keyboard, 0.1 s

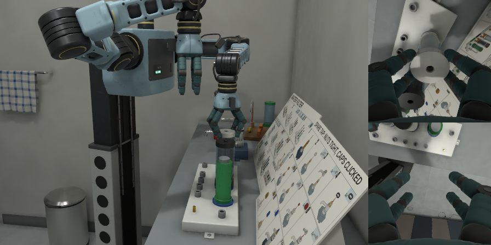R 12 114 832, -1 100 0, 5 0 -100, 56, tips 19 -36 131, 19 36 131, -19 36 131, -19 -36 131. L 137 286 1006, 1 100 1, 96 -1 27, 40, tips 19 28 130, 19 -28 131, -19 -28 131, -19 30 131. Base. Camera 464, 0 24 97, 100 0 0

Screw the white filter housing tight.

L> d1 f1 e11 x15
